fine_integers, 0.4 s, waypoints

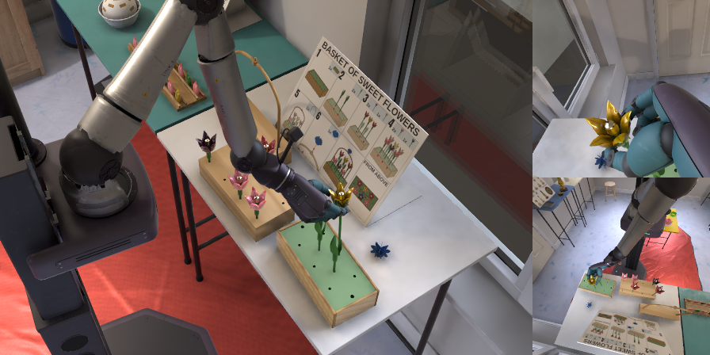R 536 -128 1040, 76 0 -64, 0 -100 0, 15, tips 16 25 124, 16 67 125, 7 44 70, -10 41 62, -21 40 56. Base. Camera 10 -904 2284, 26 57 -78, 91 -41 0
53579,-12843,103995,-28461,-63,-13229,1540,1555,2490,12390,1556,6703,12526,666,4358,6968,-973,4121,6218,-2098,4022,5639,0,0,0

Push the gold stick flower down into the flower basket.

53555,-12810,103616,-28461,-68,-13218,1265,1508,2644,12431,1576,6484,12489,661,4371,6975,-980,4132,6200,-2065,4023,5631,-8,3,0
